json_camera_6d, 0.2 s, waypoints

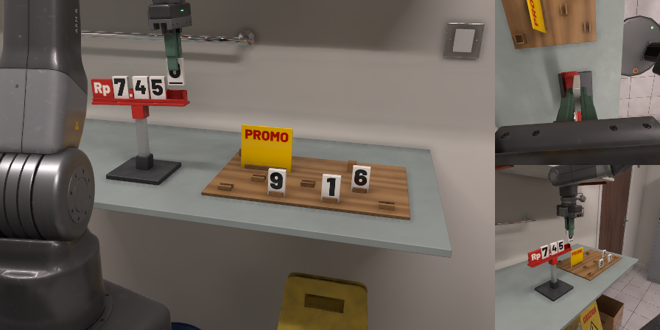R -152 -211 1056, 4 94 33, -26 32 -91, 9. Camera 419, 2 -94 -34
{"arm": {"position": [-0.152, -0.211, 1.056], "rotation": [0.964, 0.053, -0.261, -0.263, 0.323, -0.909], "gripper": 0.009}}

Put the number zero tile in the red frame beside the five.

{"arm": {"position": [-0.157, -0.210, 1.072], "rotation": [0.964, 0.054, -0.260, -0.263, 0.322, -0.909], "gripper": 0.000}}
